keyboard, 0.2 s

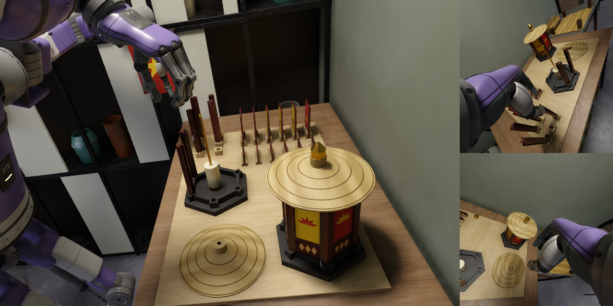R -128 189 491, -1 100 0, 94 0 -34, 34, tips 15 22 124, 21 72 125, 4 71 125, -12 72 122. L -199 328 849, 0 100 -1, -79 0 61, 18, tips 15 -24 124, 15 -70 126, 6 -43 74, -10 -40 66. Base. Camera 564, -8 54 84, 99 15 0

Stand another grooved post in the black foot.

L> d11 f11 w40 e8 x1
